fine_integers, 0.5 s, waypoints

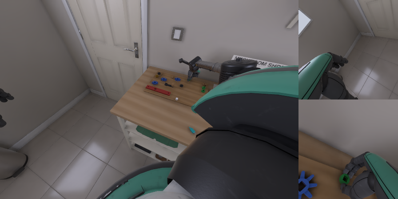R 430 -759 25, 0 0 -100, 27 -96 0, 19, tips 15 29 124, 24 64 126, 6 62 125, -10 40 61, -21 39 55. L 486 189 279, 0 0 -100, -100 0 0, 96, tips 15 12 123, 21 -106 124, 4 -106 125, -13 -107 122, -28 -104 102. Base. Head -37 46. Camera 78 -49 529, 53 -42 -74, -60 -80 2
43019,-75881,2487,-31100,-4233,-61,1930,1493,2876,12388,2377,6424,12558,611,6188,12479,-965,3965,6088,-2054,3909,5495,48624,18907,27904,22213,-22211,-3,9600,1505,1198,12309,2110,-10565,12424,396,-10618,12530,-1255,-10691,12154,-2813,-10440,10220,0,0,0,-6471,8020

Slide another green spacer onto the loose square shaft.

43398,-74506,6666,-31041,-4229,-162,430,1587,3597,12220,2331,6019,12454,657,5971,12357,-957,4055,5741,-2096,4042,5179,48586,18882,27891,22214,-22211,-1,9600,1502,1198,12309,2112,-10565,12424,396,-10618,12530,-1256,-10691,12154,-2815,-10440,10221,-29,-20,-1,-6486,7996
